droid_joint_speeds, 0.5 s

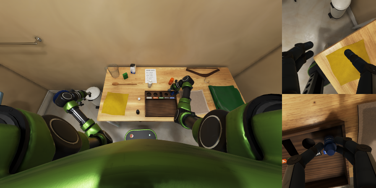R joints 24 16 69 36 -94 76, 528 -357 81, -1 -5 -100, -17 -98 5, 23, tips 0 -21 145, 12 20 146, -12 20 146. L joints 43 -4 114 37 -89 99, 427 461 217, 16 21 -96, 77 -63 -2, 70, tips 0 44 145, 12 -43 147, -12 -43 147. Torso joints 785. Base. Camera 95 -3 970, 44 -2 -90, -4 -100 0

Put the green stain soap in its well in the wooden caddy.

[0.12, -0.29, 0.79, 0.10, -0.18, 0.39, 0.71, 0.000, -0.010, 0.000, 0.000, 0.008, 0.000, 0.000, 0.010, 0.000, -0.03, 0.29, -0.47, -0.33, 0.53, 0.32, 0.43, 0.000, 0.000, 0.000, 0.000, 0.000, 0.000, 0.000, 0.000, 0.000, 0.000, 0.000, 0.000, 0.000]
